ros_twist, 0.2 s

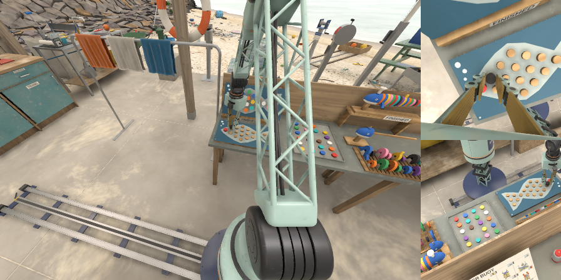R 700 -347 62, 0 0 -100, -95 -32 0, 30. Base. Camera 50 173 772, 60 -32 -73, -46 -89 0

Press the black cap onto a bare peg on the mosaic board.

twist: {linear: {x: -0.001, y: 0.000, z: -0.030}, angular: {x: 0.00, y: 0.00, z: 0.00}}
gripper: {position: 0.000}
cmd_vel: {linear: {x: 0.000, y: 0.000}, angular: {z: 0.00}}
